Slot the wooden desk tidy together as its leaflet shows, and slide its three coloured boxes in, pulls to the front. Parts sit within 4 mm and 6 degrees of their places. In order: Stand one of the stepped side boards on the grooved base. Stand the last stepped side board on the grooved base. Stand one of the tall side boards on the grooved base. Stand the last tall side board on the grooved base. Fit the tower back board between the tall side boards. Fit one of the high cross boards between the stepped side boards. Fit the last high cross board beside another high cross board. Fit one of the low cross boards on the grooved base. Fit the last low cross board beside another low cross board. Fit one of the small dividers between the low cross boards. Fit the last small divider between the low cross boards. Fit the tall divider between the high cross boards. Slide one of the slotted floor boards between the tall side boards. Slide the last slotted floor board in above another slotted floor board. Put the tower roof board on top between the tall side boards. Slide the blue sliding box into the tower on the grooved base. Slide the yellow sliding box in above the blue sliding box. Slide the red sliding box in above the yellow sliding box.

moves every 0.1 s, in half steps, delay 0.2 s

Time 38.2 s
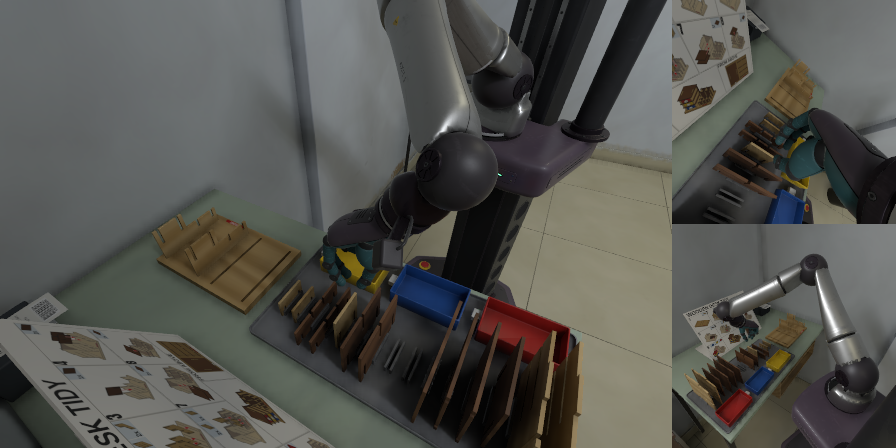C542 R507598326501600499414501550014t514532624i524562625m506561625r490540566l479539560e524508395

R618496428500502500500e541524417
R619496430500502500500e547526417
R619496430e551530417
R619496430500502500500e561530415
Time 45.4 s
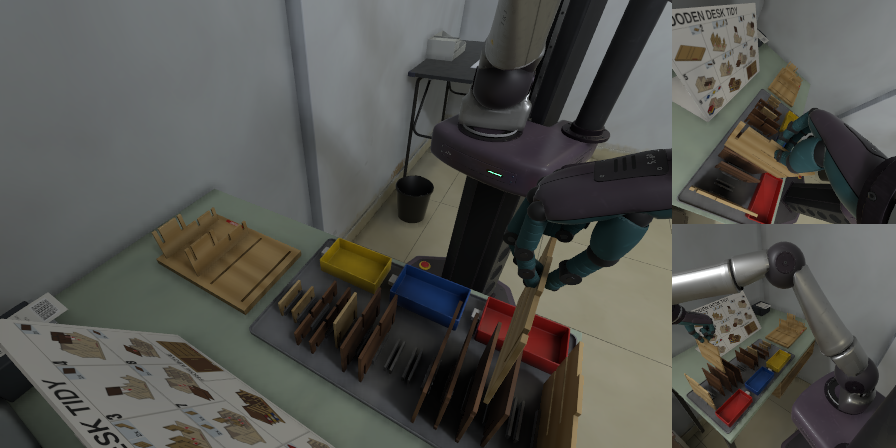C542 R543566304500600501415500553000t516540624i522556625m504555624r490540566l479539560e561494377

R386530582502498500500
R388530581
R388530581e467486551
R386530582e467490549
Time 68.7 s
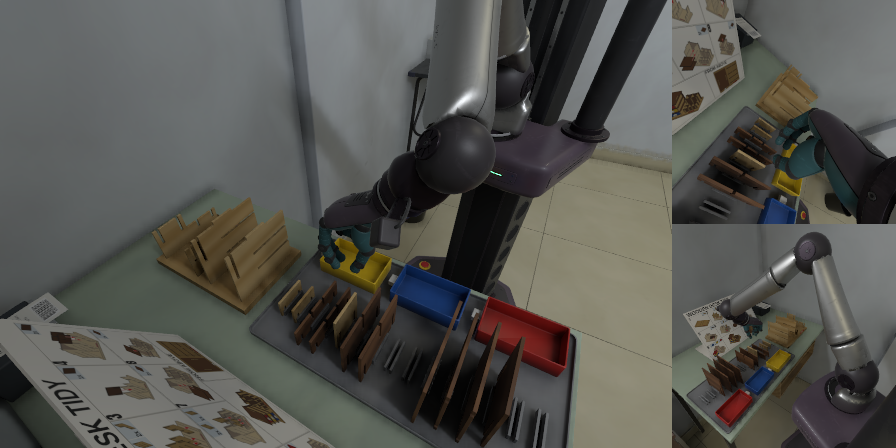C542 R505595331496600501414496551014t515532624i523561625m507561625r490540566l479539560e546493390

R619512420500502500500
R619514421500502502500e530540427
R619514421e532546424
R619514421502502502500
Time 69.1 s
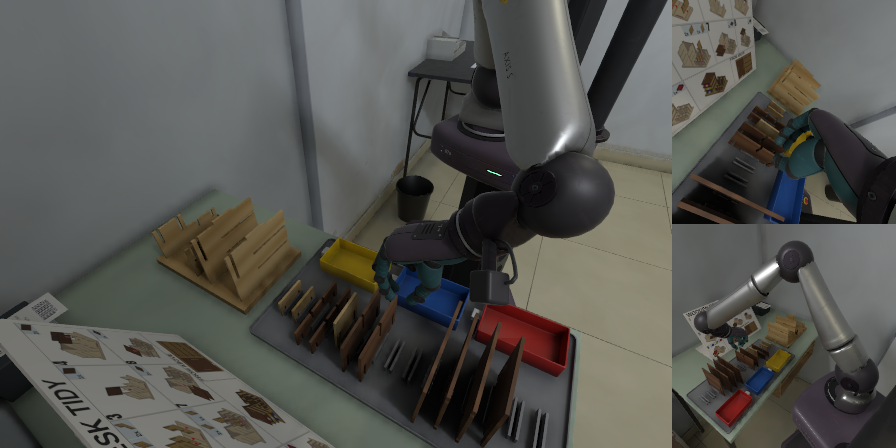C542 R524597318495600502414495551014t515532624i523561625m507561625r490540566l479539560e551498378

R619514420
R615514422500504500500
R597516436
R576516452500502500500e535548448
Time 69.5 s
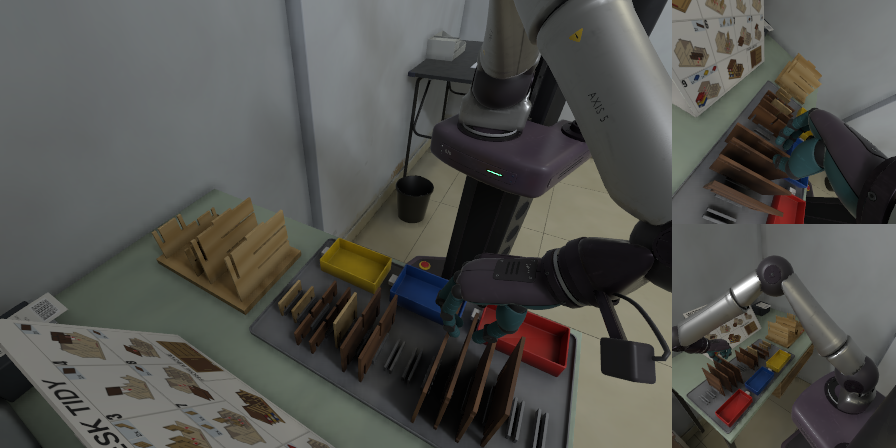C542 R541599306495600504415494552014t515532624i523561625m507561625r490540566l479539560e556504369

R546512473
R522506488500500500500
hold
hold
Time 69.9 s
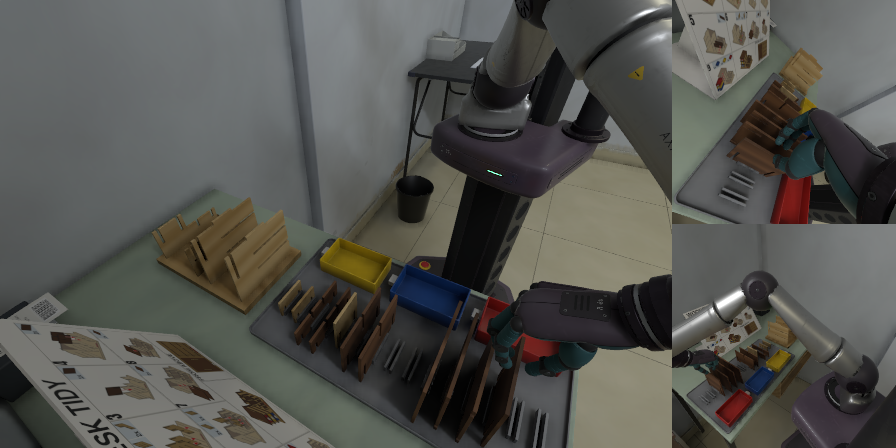C542 R553602297495600504416493553014t515532624i523561625m507561625r490540566l479539560e563512359

hold
R500510502
R500522502
R498528502500500502500
R498528502
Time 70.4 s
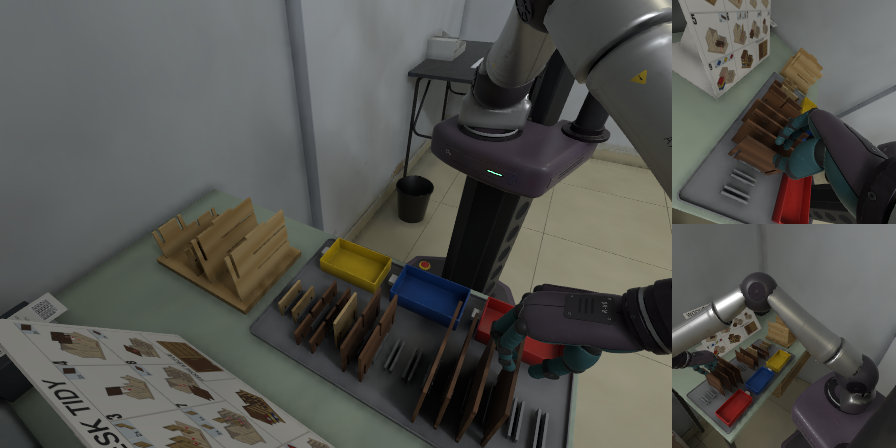C542 R553602297495600504416493553014t515532624i523561625m507561625r490540566l479539560e563512359

R500522502
R500518502
R500512502
hold
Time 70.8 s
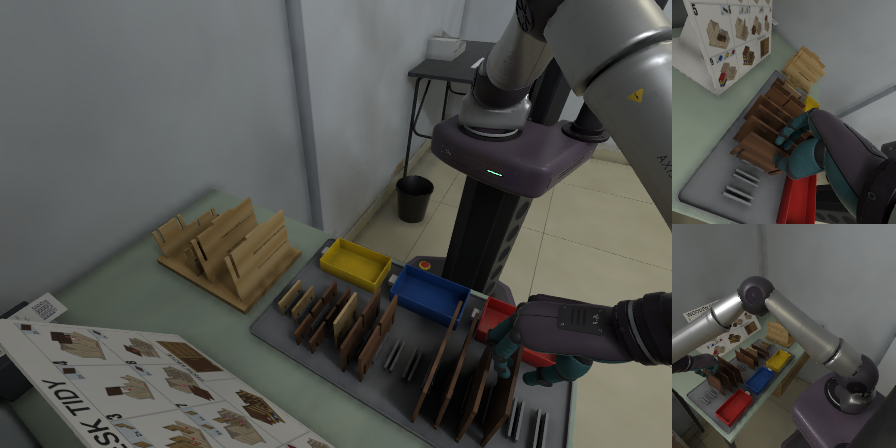C542 R553607297494600504416492553014t515532624i523561625m507561625r490540566l479539560e563515358

hold
hold
hold
Rt500506500i498497500m499496499
hold
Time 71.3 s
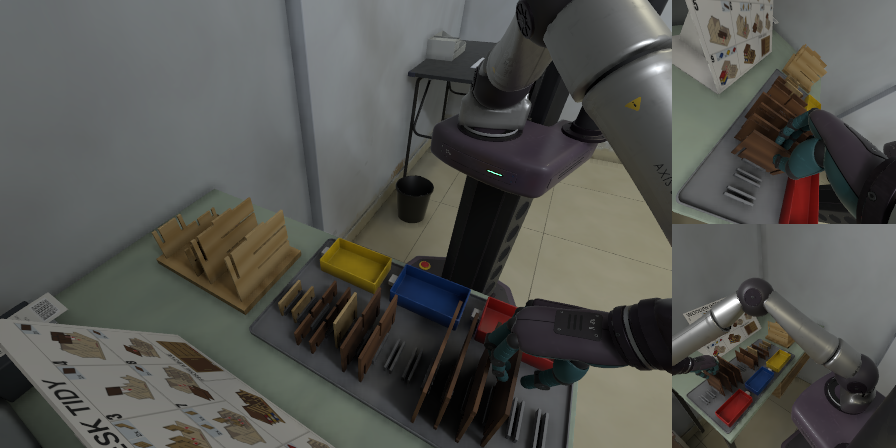C542 R553609297494600504416492553014t515532624i523561625m507561625r490540566l479539560e563515357

Rt501507499m499496499
Rt501507499i499496499m499496499
Ri500496499m499496499
Rt501508498i500496499m499496499
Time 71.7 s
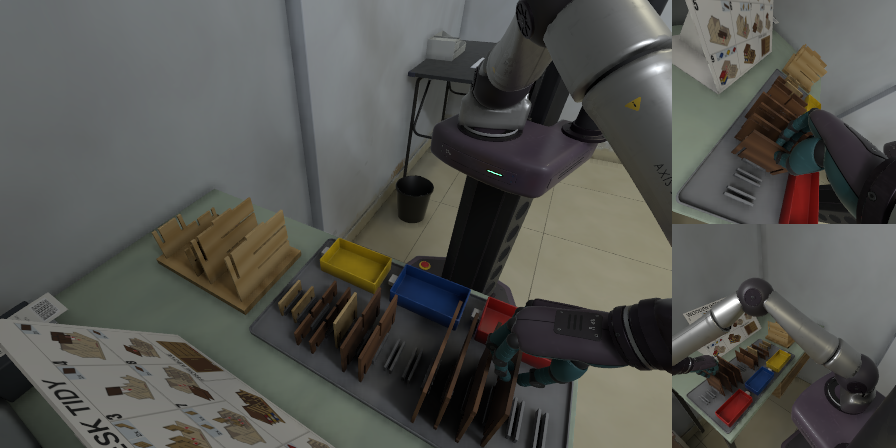C542 R553609297494600504416492553004t516539624i521558625m505557624r490540566l479539560e563515357

Rt501511496i500496499m499495498
Rt501511496
Rt501512496i499495499m500494498
Rt501513495i499495498m501494497
Rt501514495i499494498
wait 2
R501480504
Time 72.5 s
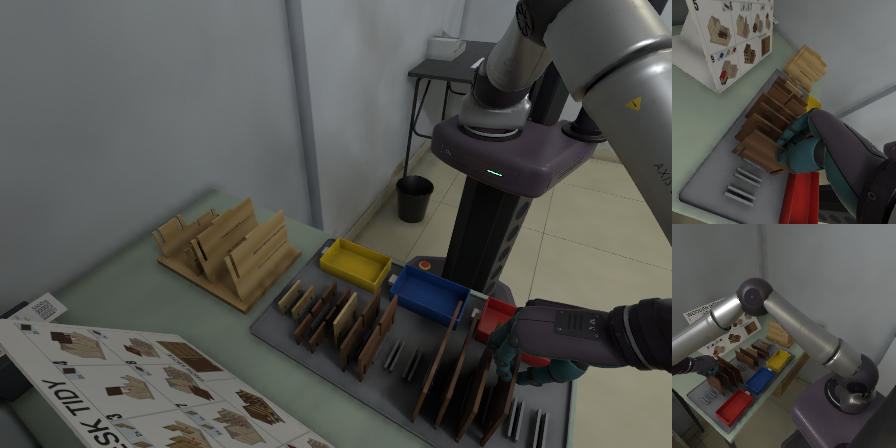C542 R553609297494600504416492553000t515541624i521557625m504556624r490540566l479539560e563515357

R501460504
R501428504
R500402502e501460528
R500384502t499503499i500494498m500495498e502456532
R500376502t499505498e504458532
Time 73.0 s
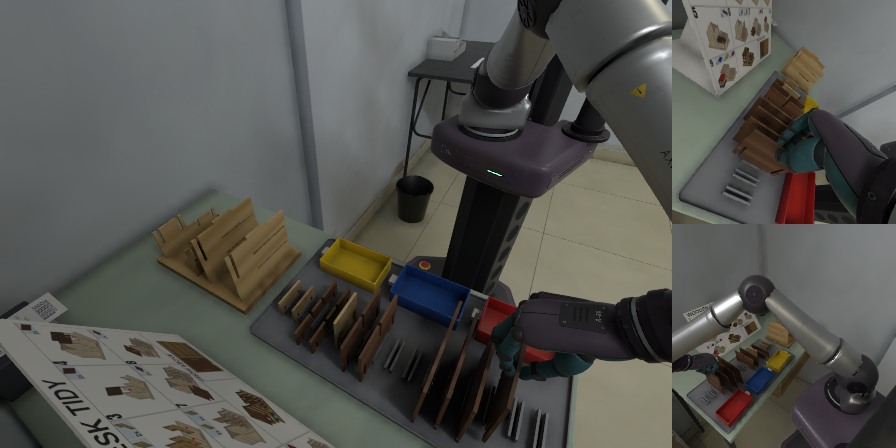C542 R553602297494600504416492553000t515541624i521557625m504556624r490540566l479539560e564511360

R499374504t499507497m500495498
R501378504t500509496m500494497
R501394504t500511495i500495498
R501418504t500514494m501494497
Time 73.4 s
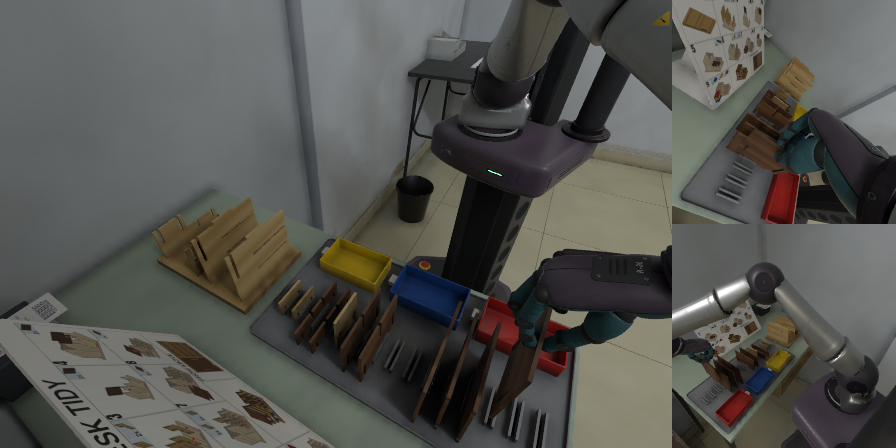C542 R553582297494600504416493553001t515539624i521556625m504555624r490540566l479539560e565504365

R500448502
R500474502
hold
hold
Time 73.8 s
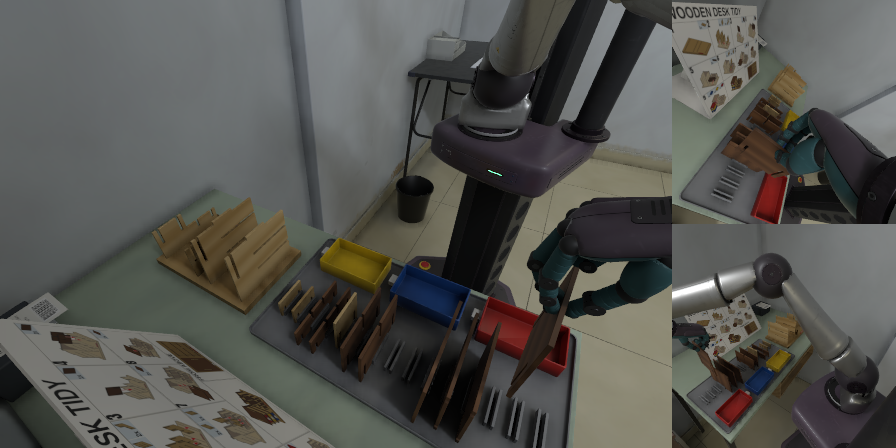C542 R553569297494600504416493553000t515540623i521556625m504554623r490540566l479539560e566501368

hold
R480496514498492500500
R456496527498482500500
R423496544500468498500e462456567
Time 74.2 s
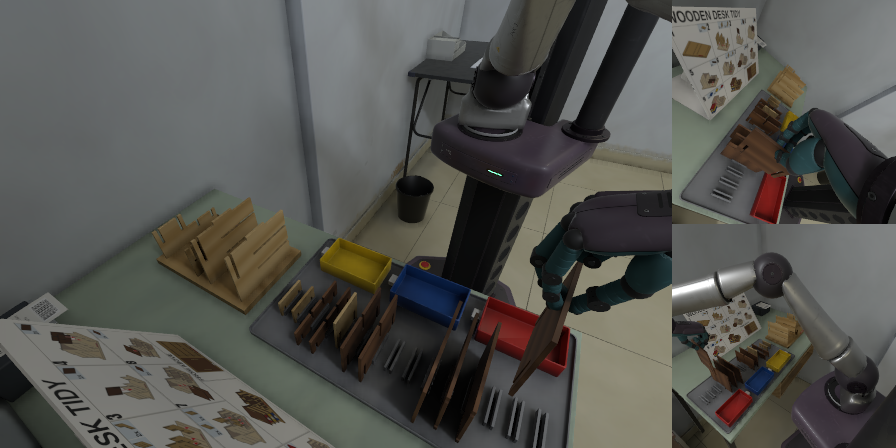C542 R553569297494600504415493553000t515540623i521556625m504554623r490540566l479539560e566500368

R401494556500458498500e456446586
R388494563500452498500e456444598
R383494566498450500500e466444605
R383494566498450500500
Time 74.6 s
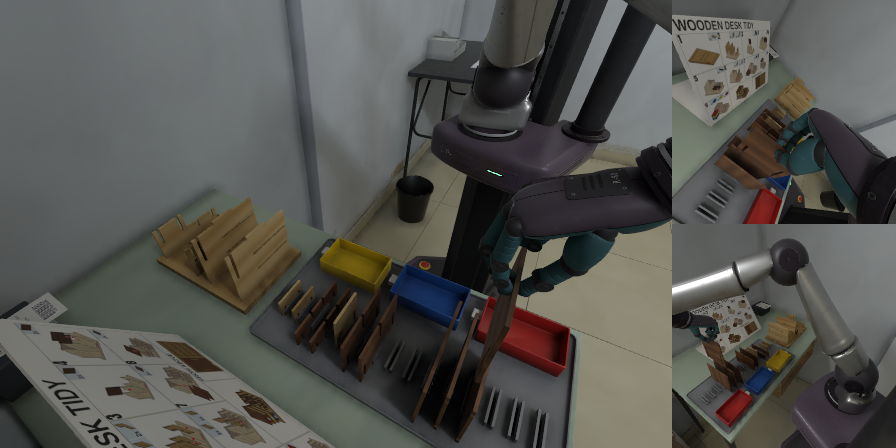C542 R541569303494600503407494537000t515540623i521556625m504554623r490540566l479539560e562495377

R383494568498450500500
R383494568500450500500
R381494568500450500500
R381494566498450500500
